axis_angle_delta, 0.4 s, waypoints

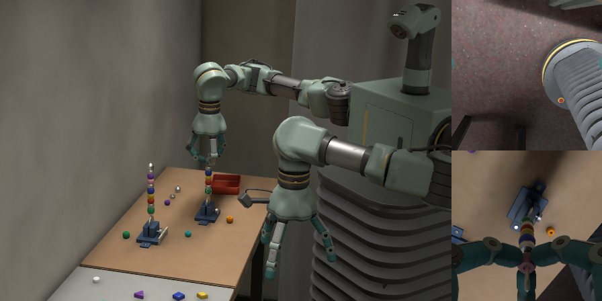R 339 -430 164, 0 0 -100, -71 70 0, 11, tips 0 -13 131, 12 6 131, -12 6 132. L 495 170 202, 0 0 -100, 0 -100 0, 142, tips 0 82 147, 71 -41 147, -71 -41 147. Base. Camera 1225 1135 844, -49 -81 -34, -86 51 2

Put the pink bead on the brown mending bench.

right position: 0.5 -0.5 5.7; gripper: 0.0; thumb: 0.0 1.1 -0.7; index: -1.6 -0.8 -1.3; middle: 1.7 -0.9 -1.3
left position: 0.0 0.0 0.0; rotation: -0.79 -0.61 0.11 0.1
base: 0.0 0.0 0.0
